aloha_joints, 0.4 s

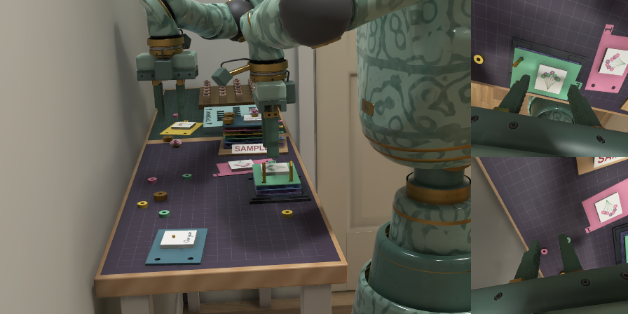R joints 69 18 -62 84 108 -131 29, 522 -90 113, 0 1 -100, -97 26 0, 29. L joints 86 25 -100 118 104 -99 -61, 358 66 79, 0 1 -100, -10 -99 -1, 59. Torso joints 320. Base. Camera 589 1147 406, -15 -94 -30, -98 17 -5
[1.508, 0.443, -1.751, 2.067, 1.816, -1.724, -1.058, 0.53, 1.205, 0.306, -1.074, 1.472, 1.884, -2.286, 0.501, 0.26, 0.320, 0.000, 0.000, 0.000]

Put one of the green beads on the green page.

[1.573, 0.511, -1.713, 1.816, 1.920, -1.684, -0.915, 0.26, 1.211, 0.281, -1.090, 1.469, 1.883, -2.282, 0.524, 0.26, 0.320, 0.000, 0.000, 0.000]
